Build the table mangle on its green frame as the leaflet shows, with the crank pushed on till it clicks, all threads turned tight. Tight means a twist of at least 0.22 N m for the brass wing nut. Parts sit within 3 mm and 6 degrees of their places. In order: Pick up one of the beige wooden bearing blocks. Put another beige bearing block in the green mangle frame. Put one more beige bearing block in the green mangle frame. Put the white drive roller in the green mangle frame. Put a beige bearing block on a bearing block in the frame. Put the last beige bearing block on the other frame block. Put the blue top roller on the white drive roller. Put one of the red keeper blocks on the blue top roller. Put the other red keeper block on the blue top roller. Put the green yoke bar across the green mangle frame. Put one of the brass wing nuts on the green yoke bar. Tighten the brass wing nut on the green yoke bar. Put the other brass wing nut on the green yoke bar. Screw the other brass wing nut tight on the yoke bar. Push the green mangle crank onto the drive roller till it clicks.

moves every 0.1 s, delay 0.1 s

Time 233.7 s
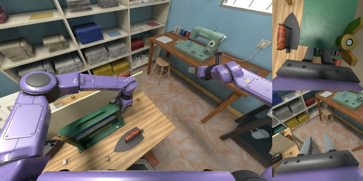C550 R585597368491557582599500511038e629565249 L474646325471594481445500584038e419564304 E500550

hold
hold
hold
hold
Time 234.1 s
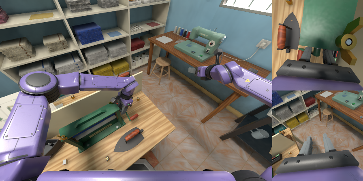C550 R585597368491557582599500511038e629565249 L474646325471594481445500584038e419564303 E500550

hold
hold
hold
hold
